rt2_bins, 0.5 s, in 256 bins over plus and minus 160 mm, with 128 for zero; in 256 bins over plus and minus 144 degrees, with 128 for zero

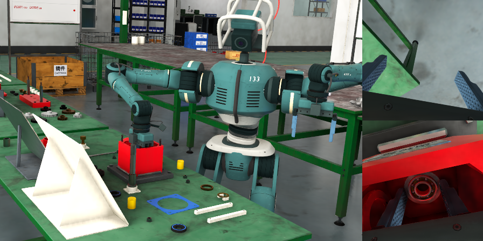R 376 -316 53, 0 1 -100, 65 76 0, 53. L 431 307 247, 0 -1 -100, 1 100 -1, 110. Base. Camera 2106 300 654, -94 -25 -23, -27 96 6

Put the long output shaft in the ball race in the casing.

0 128 128 137 128 128 128 129 128 128 128 128 128 128 0 128 128 128
